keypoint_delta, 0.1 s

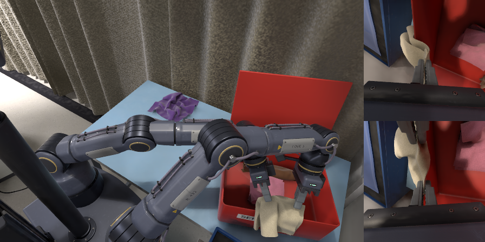R 360 696 318, -11 90 -43, 22 45 87, 4. L 271 693 339, 35 79 -50, 24 44 87, 3. Base. Camera 868, 0 72 70, 100 0 0

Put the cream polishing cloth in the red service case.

R505516518499497496497495487 L505516518496494488499497497 B500500500
